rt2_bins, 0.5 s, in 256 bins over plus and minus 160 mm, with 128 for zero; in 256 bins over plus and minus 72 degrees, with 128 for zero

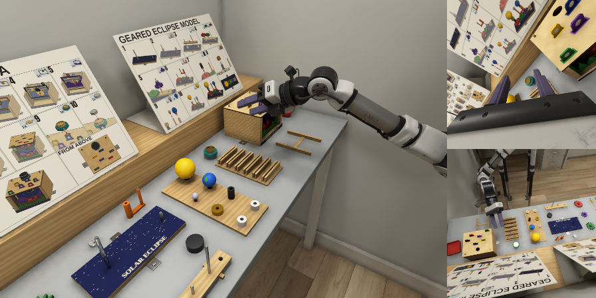R 831 -111 909, 86 24 -46, -12 -76 -64, 50. Base. Camera 348 462 1260, 60 -58 -55, -71 -70 -4

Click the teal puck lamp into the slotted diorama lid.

0 157 164 121 96 140 137 139 128 128 128
